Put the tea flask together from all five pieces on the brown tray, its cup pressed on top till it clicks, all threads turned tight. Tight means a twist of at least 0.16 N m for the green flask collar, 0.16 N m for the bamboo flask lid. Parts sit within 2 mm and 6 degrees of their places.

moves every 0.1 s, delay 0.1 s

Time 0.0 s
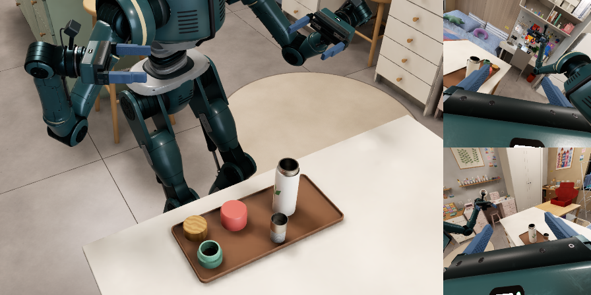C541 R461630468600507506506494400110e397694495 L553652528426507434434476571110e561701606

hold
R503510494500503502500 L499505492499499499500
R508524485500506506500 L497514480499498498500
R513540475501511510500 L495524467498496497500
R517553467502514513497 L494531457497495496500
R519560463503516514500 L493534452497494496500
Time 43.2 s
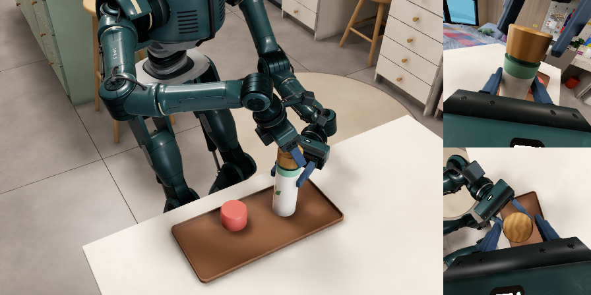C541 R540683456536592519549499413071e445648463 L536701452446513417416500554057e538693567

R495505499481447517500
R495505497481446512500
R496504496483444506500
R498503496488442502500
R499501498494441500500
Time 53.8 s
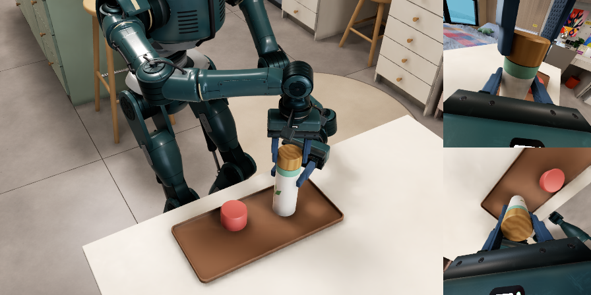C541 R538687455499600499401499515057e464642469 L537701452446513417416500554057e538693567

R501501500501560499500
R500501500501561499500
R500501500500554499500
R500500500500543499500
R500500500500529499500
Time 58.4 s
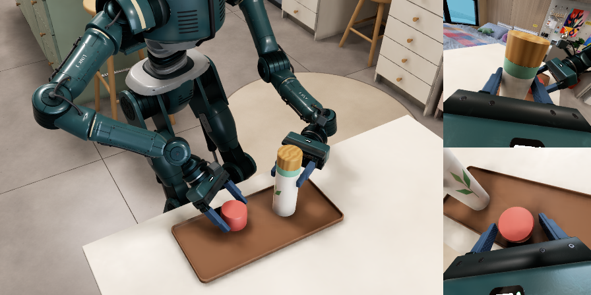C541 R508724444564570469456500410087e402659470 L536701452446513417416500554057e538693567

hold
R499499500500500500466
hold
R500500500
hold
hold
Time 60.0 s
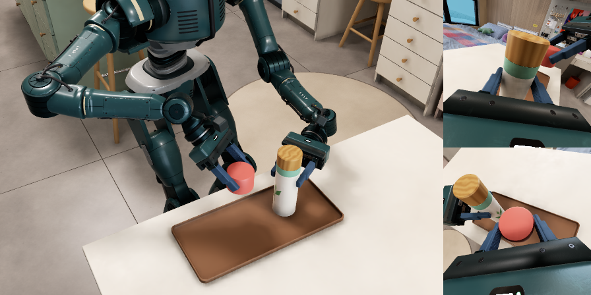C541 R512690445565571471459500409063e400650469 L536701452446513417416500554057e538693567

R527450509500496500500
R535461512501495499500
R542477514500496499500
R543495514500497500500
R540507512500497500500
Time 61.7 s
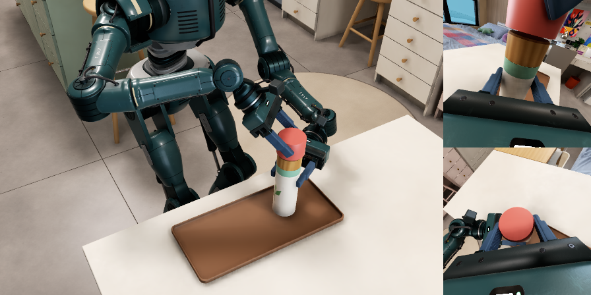C541 R540675454567571478469500405063e428648462 L536701452446513417416500554057e538693567

R499503500e499499500
R500503500
R500502500
R500502500
hold
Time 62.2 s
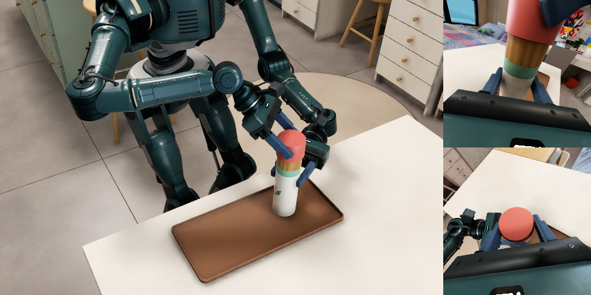C541 R540677454567570478469500405063e427647462 L536701452446513417416500554057e538693567

hold
R500504500
R501507501
R500511501
R500512500
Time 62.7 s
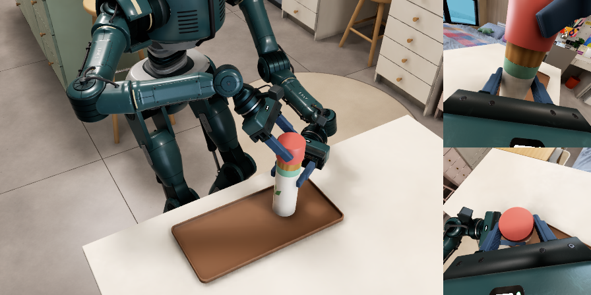C541 R540679455568570478469500405063e427648462 L536701452446513417416500554057e538693567

R500513499
R500513500
R500511500
R500509500
R500509500
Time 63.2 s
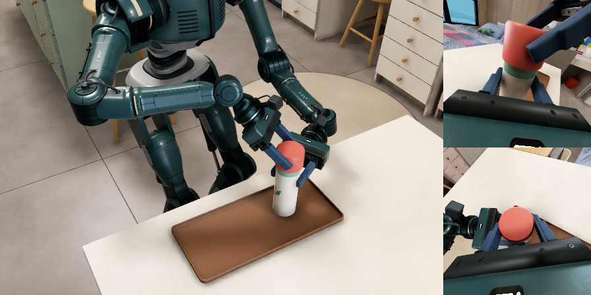C541 R540685454568570478469500405063e427651463 L536701452446513417416500554057e538693567

R500508500
R500511500
R500515500
R500518500
R500520499
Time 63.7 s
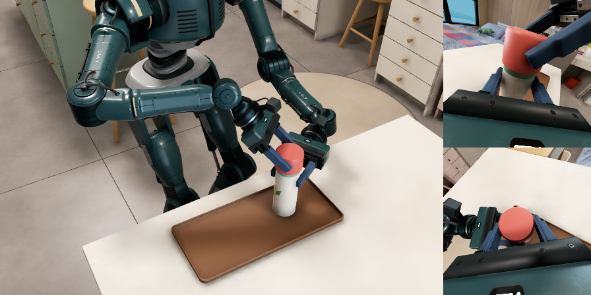C541 R540687455569569478469500405064e426652463 L536701452447513416416500554057e538693567

R500522499
R500523499
hold
hold
R500516499
R500510499
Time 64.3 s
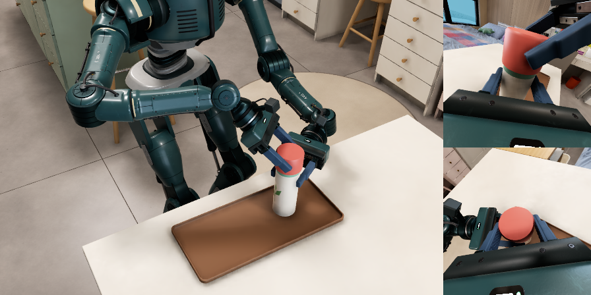C541 R540687455570567477469500405064e426653463 L536701452447513416416500554057e538693567

R500506499
R500502500
R500500500
R500499500
hold
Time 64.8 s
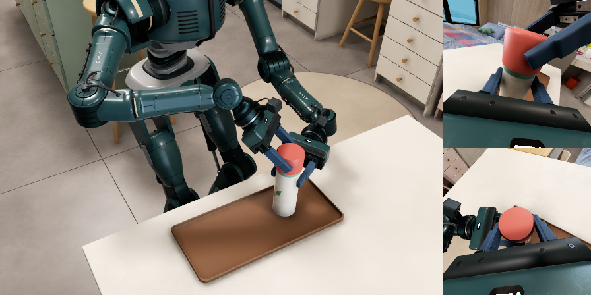C541 R540687454568569477469500405063e427652463 L537701452447513416416499554057e538693567

hold
R500499500500500501515 L500500501499500499525
hold
L500500500
hold
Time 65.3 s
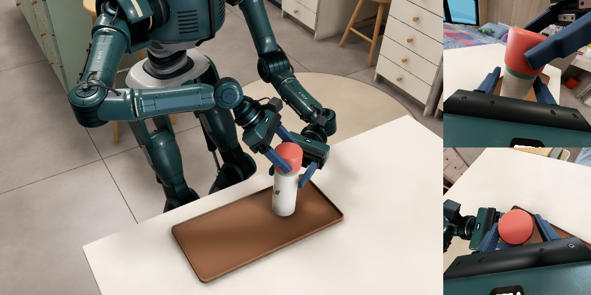C541 R540686454568570477469500405076e427652463 L536701452447513416416499554072e537693567

hold
hold
R495494502 L503499506
R487485505 L510497515
R478474507e478484500 L517494526
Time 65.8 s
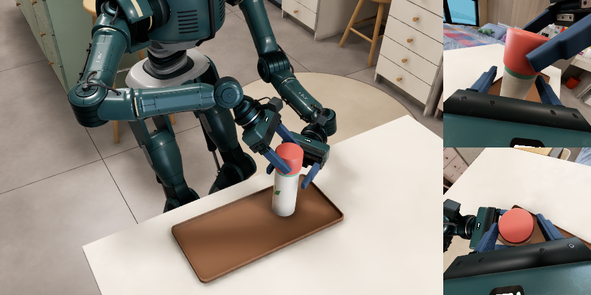C541 R539686455567570478469500405078e427652463 L537701453447512416416500554082e538694568

R471464510e475482502 L523489535
R469459511e473483503 L525486538e513514528
R470458511 L525483538e514512526
R475464509 L520486532e513510522
R483473506 L514487522e509504514
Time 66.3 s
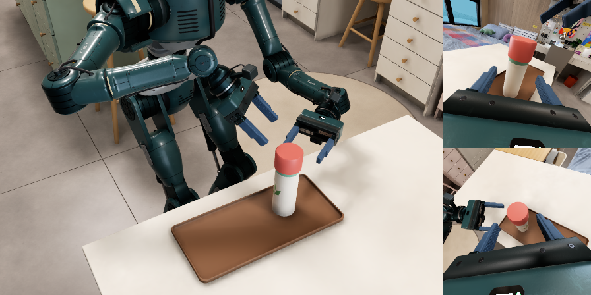C541 R525667459568570477469500405078e414643464 L548695471447513416416500554082e544702582

R490484503 L509492513
R496493501
L501500501
hold
hold
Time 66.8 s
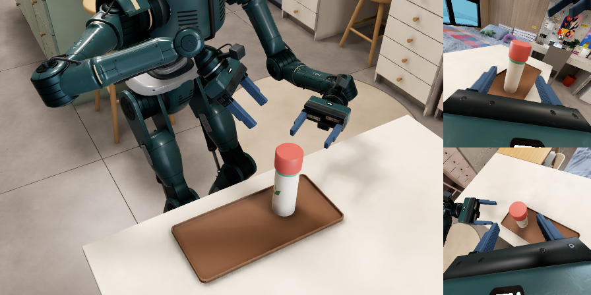C541 R520659461567570478469500405078e410640465 L553691477447513416416500554082e546703586

hold
hold
hold
hold
hold
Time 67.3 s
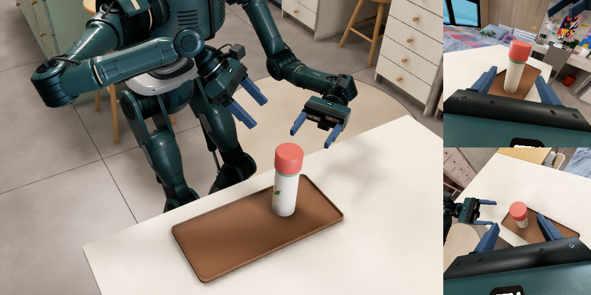C541 R520659461567570478469500405078e410640465 L553691477447513416416500554082e546703586

hold
hold
hold
hold
hold
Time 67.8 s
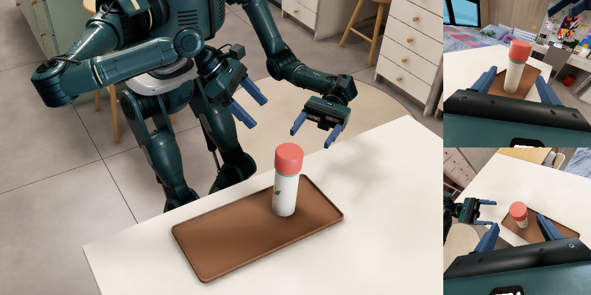C541 R520659461567570478469500405078e410640465 L553691477447513416416500554082e546703586

done
